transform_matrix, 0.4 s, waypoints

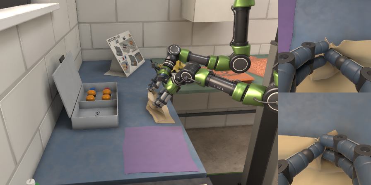R 486 -259 80, 59 0 -81, -1 -100 0, 0, tips 0 -9 144, 12 2 145, -12 2 145. L 483 -72 80, 59 -1 -81, -1 -100 0, 0, tips 0 9 144, 12 -3 145, -12 -4 146. Base. Camera 645 933 594, -7 -91 -41, -100 8 -1
right matrix: 0.807 -0.008 0.591 0.486 -0.006 -1.000 -0.005 -0.259 0.591 0.000 -0.807 0.080; gripper: 0.000; thumb: 0.000 -0.009 0.144; index: 0.012 0.002 0.145; middle: -0.012 0.002 0.145
left matrix: 0.807 -0.013 0.590 0.483 -0.011 -1.000 -0.008 -0.072 0.590 0.000 -0.807 0.080; gripper: 0.000; thumb: 0.000 0.009 0.144; index: 0.012 -0.003 0.145; middle: -0.012 -0.004 0.146
base: 0.000 0.000 0.000

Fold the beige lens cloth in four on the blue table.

right matrix: 0.810 -0.008 0.586 0.497 -0.005 -1.000 -0.007 -0.259 0.586 0.003 -0.810 0.128; thumb: 0.000 0.013 0.132; index: 0.012 -0.014 0.136; middle: -0.012 -0.015 0.136
left matrix: 0.808 -0.006 0.589 0.495 -0.005 -1.000 -0.002 -0.073 0.589 -0.001 -0.808 0.129; thumb: 0.000 -0.015 0.130; index: 0.012 0.015 0.136; middle: -0.012 0.014 0.136
